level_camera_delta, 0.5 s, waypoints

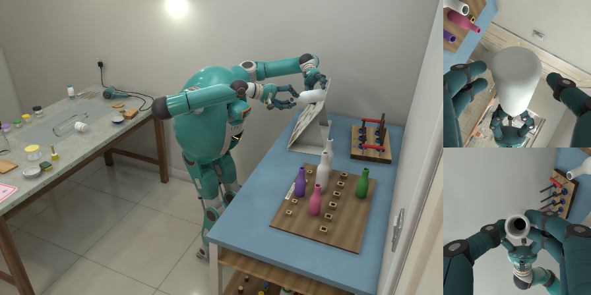R 282 612 1397, 94 27 19, -32 91 27, 16, tips 0 -17 145, 12 16 146, -12 17 146. L 398 634 1491, 4 30 -95, 38 -89 -26, 70, tips 0 44 146, 12 -43 146, -12 -44 147. Base. Camera 1037, -1 51 86, 100 1 0

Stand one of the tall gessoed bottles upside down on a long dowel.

R500500500500500500486t500522489i500483493m500483493 L500500500500500500485t500492500i500508500m500508500 B500500500
